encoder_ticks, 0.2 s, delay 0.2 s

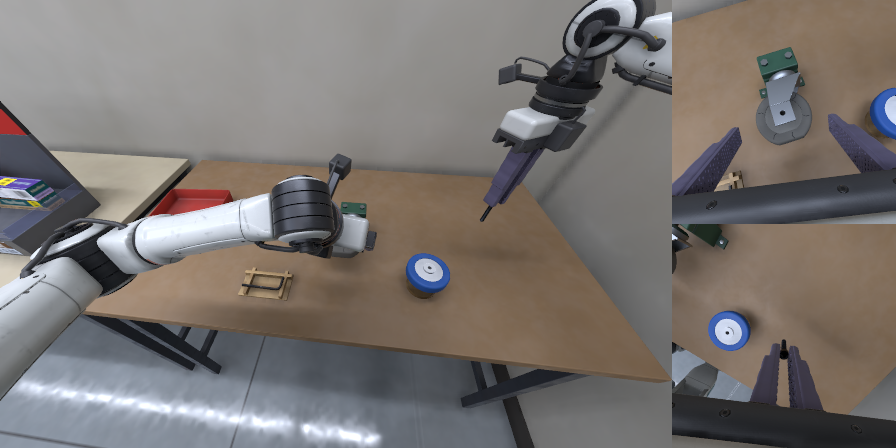R joints 108 51 -97 85 -79 99 -166, 504 -319 228, 0 0 -100, 35 -93 0, 12. L joints 68 19 -73 118 -139 98 70, 472 -7 142, 55 -16 -82, -28 -96 0, 121. Torso joints 390. Base. Head 0 46. Camera 150 0 520, 69 0 -72, 0 -100 0
3282,2630,948,3021,1149,3171,156,12,2818,2261,1220,3392,461,3160,2839,121,390,0,0,2048,2047,2572

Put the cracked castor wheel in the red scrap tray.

3281,2630,948,3021,1149,3171,156,7,2794,2260,1194,3334,427,3096,2812,120,390,0,0,2048,2048,2572
